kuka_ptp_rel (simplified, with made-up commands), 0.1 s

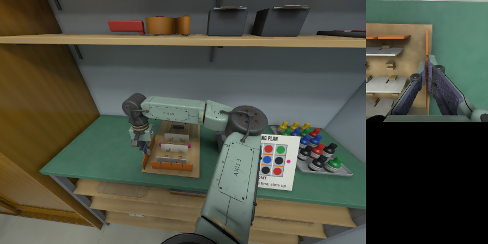R joints 28 105 -84 111 -74 90 -97, 622 220 58, 0 0 -100, -1 100 0, 2. Torso joints 603. Base. Camera 243 9 527, 80 9 -60, 11 -99 0

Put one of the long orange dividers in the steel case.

PTP_REL {A1 0.05, A2 0.87, A3 1.30, A4 -0.57, A5 1.25, A6 0.99, A7 -0.25}
GRIP(0.2)
